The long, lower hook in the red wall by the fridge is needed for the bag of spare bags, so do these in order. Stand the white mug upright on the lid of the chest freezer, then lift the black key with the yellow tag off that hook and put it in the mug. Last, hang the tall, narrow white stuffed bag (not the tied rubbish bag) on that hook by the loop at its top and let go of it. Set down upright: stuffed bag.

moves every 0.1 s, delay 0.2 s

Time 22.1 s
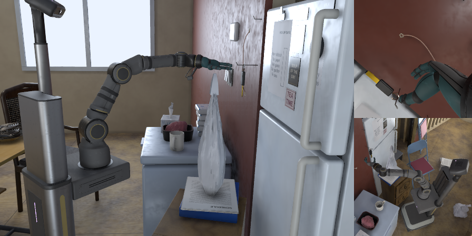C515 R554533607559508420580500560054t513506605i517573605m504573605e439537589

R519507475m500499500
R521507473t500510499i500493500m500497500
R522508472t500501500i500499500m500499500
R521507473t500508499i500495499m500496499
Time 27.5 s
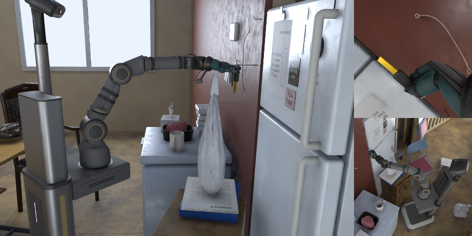C515 R564533585559508420580500560007t513528604i519547605m503548605e440537584

R464510522501497501500
R464522534502495502500
R465531544502494502500
R465537550502493502500
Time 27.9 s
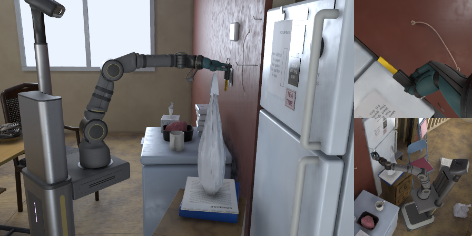C515 R553533588560509421580500561007t513528604i519547605m503548605e431533581

R465539552502493502500
R465539552501492502500
R465539551502492502500
R465540551502492502500
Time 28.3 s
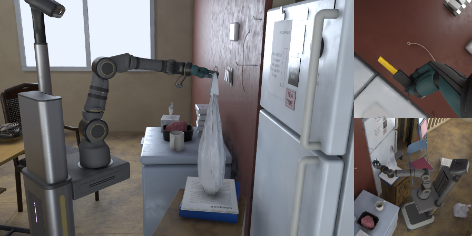C515 R543542601565511425575500566007t513528604i519547605m503548605e424531580

R465540551502493503500
R465540551501493503500
R465540552502493503500
R465539552502492502500
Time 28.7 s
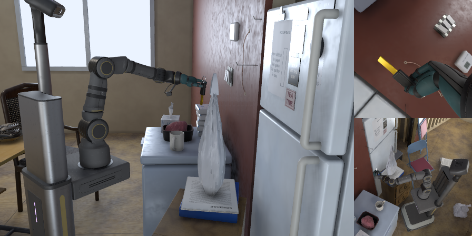C515 R530556620572514432569500573007t513528604i519547605m503548605e422530581

R466539551502492502500t503522491i498485493
R466540551502492502500
R467541549502492502500e513508521
R470543545502493502500
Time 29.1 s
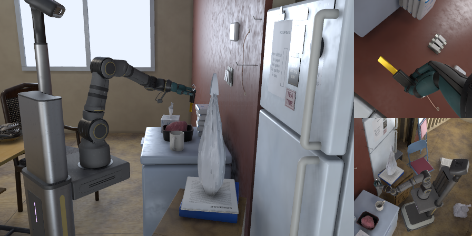C515 R520568635576517438563501578007t513528604i519547605m503548605e423531586

R475544539501493502500
R480545533501493502500
R483545528501494502500
R487538522501495502500
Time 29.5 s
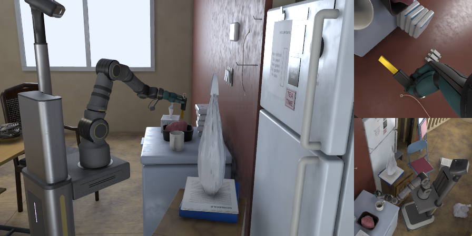C515 R509583653581520445556500583007t513528604i518547605m503548605e428534593

R491530516501496501500
R495518510
hold
hold
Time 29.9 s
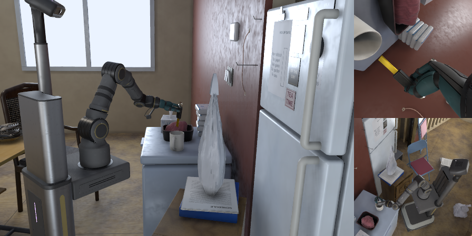C515 R505595661584522450551500586007t513528604i518547605m503548605e431538600

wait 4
R501499499
hold
hold
R501509498501500502500
R501519497502500503500
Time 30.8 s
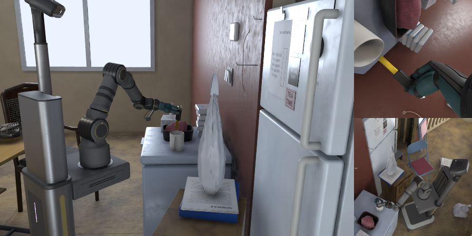C515 R504598662585522452550500587007t513528604i518547605m503548605e432539601

R501527497502500504500
R500529498502500504500
R500529499502500503500
R499528500502500503500
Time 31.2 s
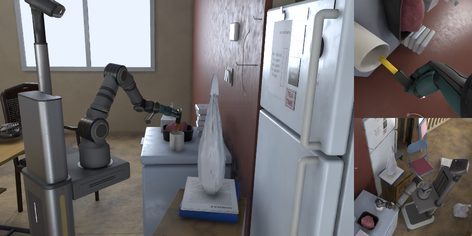C515 R504604662584525452550500587007t513528604i518547605m503548605e433540602

R499528500
R499527500501500503500
R499527500
R500527500502500503500
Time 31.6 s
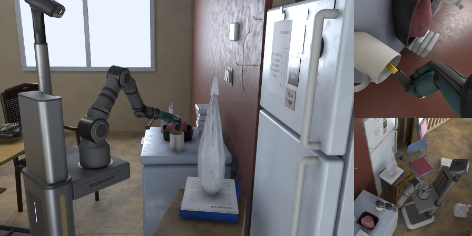C515 R503613662583529452550500587007t513528604i518547605m503548605e435543606

R500525500
R500522500502500502500
R499515500
R500508500
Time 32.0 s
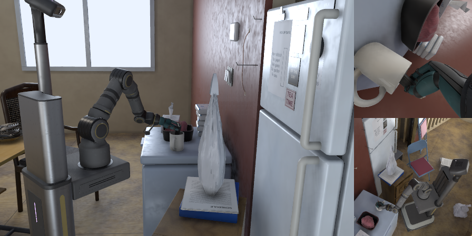C515 R503621662582531453550500587007t513528604i518547605m503548605e437546609

hold
hold
hold
Rt502517494i499489496m501495498
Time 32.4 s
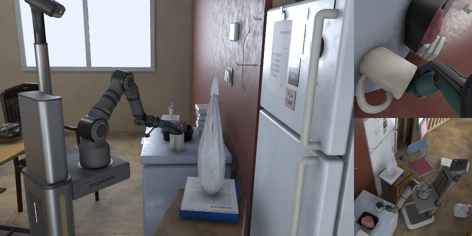C515 R503625662582533453550500587007t513528604i518547605m503548605e438548611

Rt501506498i500496498m500498499
Rt500499500i500501500m500501500
Rt500499500i500501500
Rt500499500i500502500m500502500
Rt500498500i500502500m500503500
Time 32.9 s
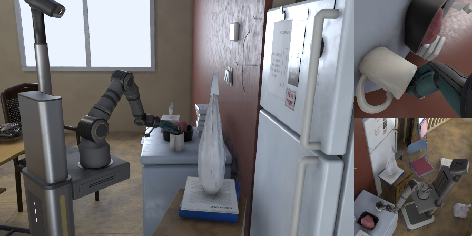C515 R503625662582533453550500587010t513526605i518548605m503548605e438548611

Rt500495500i500507500m500506500
Rt499492500i500509500m500509500
Rt499495500
hold
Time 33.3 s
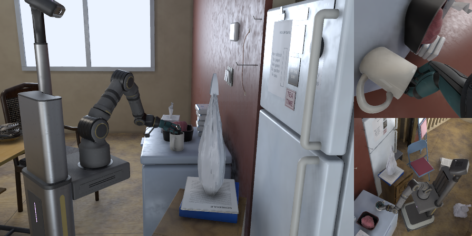C515 R503625662582533453550500587017t513523605i518553605m503553605e438548610

hold
hold
hold
hold
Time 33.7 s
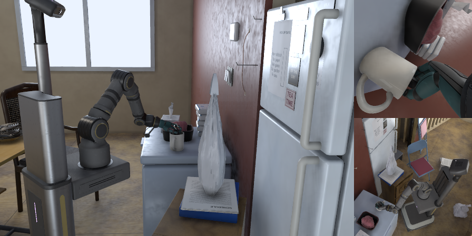C515 R503625662582533453550500587027t513519605i518559605m503559605e438548610

Rt500501500
hold
hold
hold
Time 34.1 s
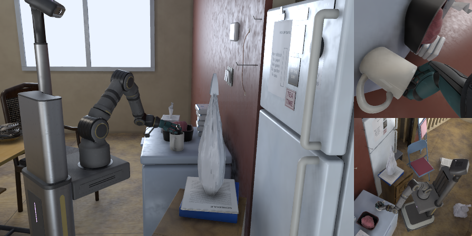C515 R503625662582533453550500587027t513519605i518559605m503559605e438548610

hold
hold
hold
hold
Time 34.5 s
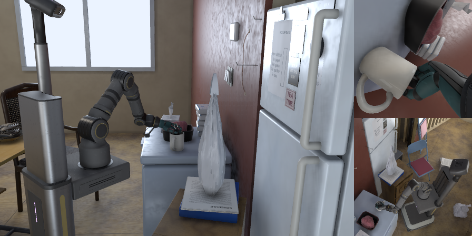C515 R503625662582533453550500587026t513520605i518559605m503559605e438548610

hold
R494490503
R488482506
R488482507e500493492
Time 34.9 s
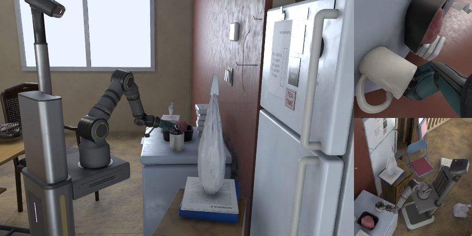C515 R503625662582533453550500587026t513520605i518559605m503559605e438548610

Re510499491
Re519504491
R500498500t500498500i500502500m500502500e520505490
R494488501501501501500t500493500i500507500m500507500e511498489
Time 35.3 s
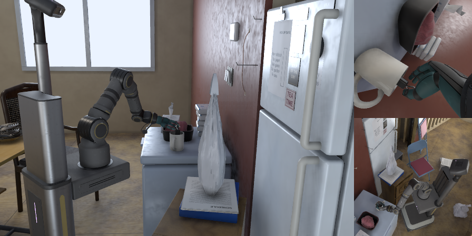C515 R499620664582533453550500587026t513520605i518559605m503559605e438546609

R488477501502502502500t500487500i500513500m500513500
R486468494506504505500t500485500i500515500m500515500
R488465484511507508500
R492466473514509511500
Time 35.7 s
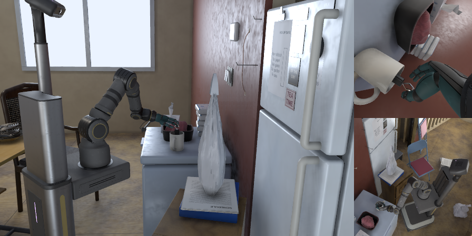C515 R497616664581535453551499586043t513512605i518567606m503567605e442546605

R495468466517511513500
R497469463517512514500
R498470462518512515500
R498470462517512515500
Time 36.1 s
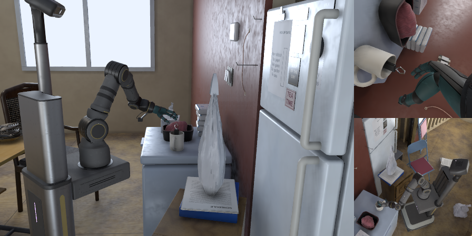C515 R494606656571551452559493580059t512504605i518575605m503575605e435537595

R498470462518512515500
R498470462518513514500
R498470462518513514500
R498470462518513514500
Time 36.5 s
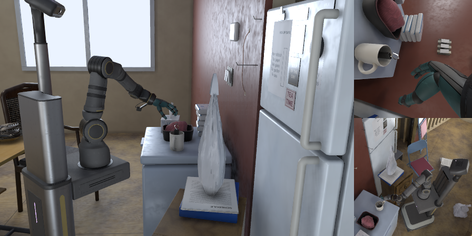C515 R493597644555571456571489570060t512503605i518575605m503576605e421530583

R499470462518512514500
R499470462518512514500
R499471462519511514500
R500472461519511513500
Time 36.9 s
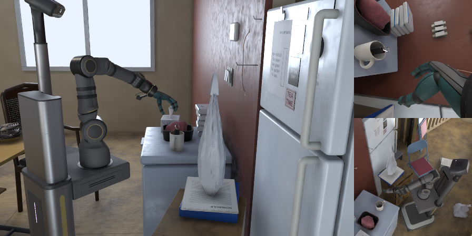C515 R491588632537586465582488556060t512503605i518575605m503576605e406529575

R501473460520511512500
R502474459520511511500
R502475458521511511500
R503476457522511510500
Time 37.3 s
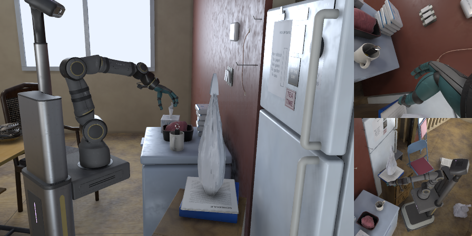C515 R490579619521596481589489543060t512503605i518575605m503576605e397531568

R504477456522511508500
R505479456522510507500
R506480456522510506500
R507481457523510505500
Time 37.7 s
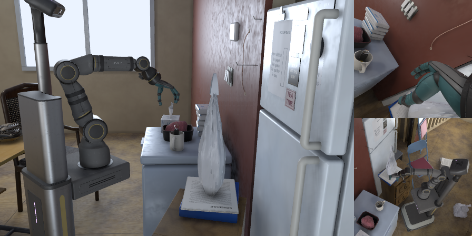C515 R491571606510599504595489529060t512503605i518575605m503576605e392533561

R508482457523510503500
R509483457523510502500
R510485457523510501500
R510487457523510500500
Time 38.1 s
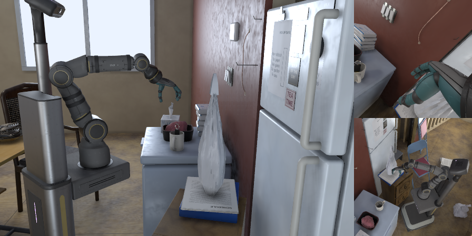C515 R492565593507596528598488516060t512503605i518575605m503576605e389535556

R510488458524510499500e496506489
R511488458524509498500e498504493
R511489459523509498500e500502497
R512489459523510498500e502500498
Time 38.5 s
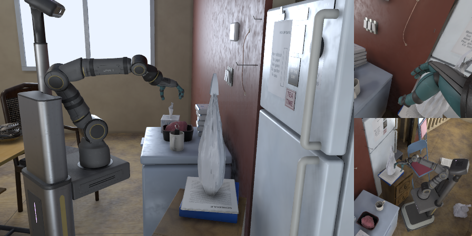C515 R495560579511585552599486502060t512503605i518575605m503576605e387537551

R511489459523510498500e503501495
R511489459524510498500e504501493
R511490459523510498500e505501491
R511490460523510498500e507501491
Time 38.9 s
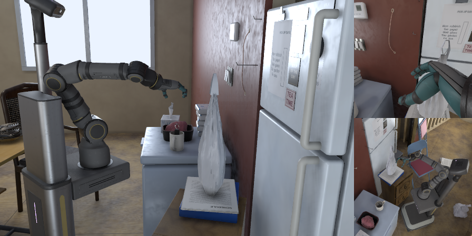C515 R499557568518571568598485489060t512503605i518575605m503576605e388538550

R511490460523510498500e508501491
R512490460524510497500e509502488
R514491461524510497500e511501488
R521493464523509498500e517501486
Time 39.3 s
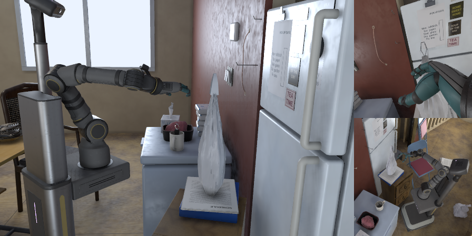C515 R502552554529547583596488473060t512503605i518575605m503576605e390538547

R529495468521509498500
R538498472519508498500
R543500475518508498500
R540502480515507499500e529507478
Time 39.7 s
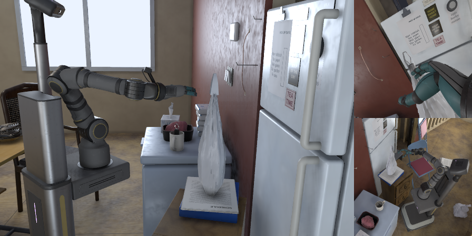C515 R509549542539524589592494462060t512503605i518575605m503576605e395539543

R534502486512506499500e525506484
R522501493e516504491
hold
hold
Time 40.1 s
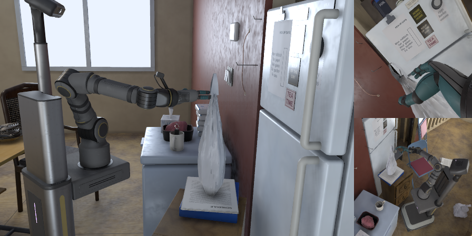C515 R522549535545508589589499455060t512503605i518575605m503576605e404541535

R502500501
hold
hold
hold
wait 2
